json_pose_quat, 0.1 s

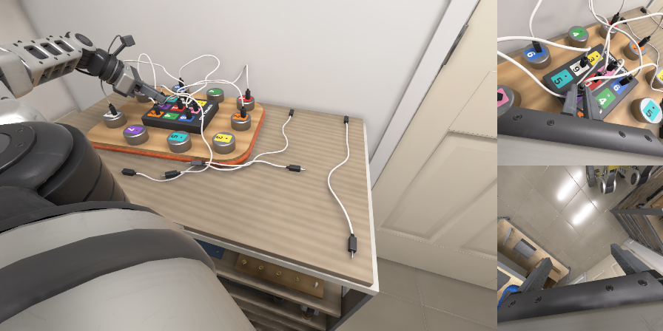R 343 -381 292, 0 0 -100, 0 100 0, 110. L 313 713 105, 68 -17 -71, -24 -97 0, 12. Base. Head 49 44. Camera 94 62 424, 48 55 -69, 75 -66 0
{"right": {"position": [0.343, -0.381, 0.292], "rotation": [0.000, 0.000, -1.000, 0.000], "gripper": 0.110}, "left": {"position": [0.313, 0.713, 0.105], "rotation": [0.048, 0.917, -0.114, 0.378], "gripper": 0.012}, "base": [0.000, 0.000, 0.000], "head": [0.850, 0.759]}

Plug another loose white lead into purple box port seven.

{"left": {"position": [0.315, 0.713, 0.099], "rotation": [0.047, 0.918, -0.114, 0.377], "gripper": 0.000}, "head": [0.849, 0.759]}
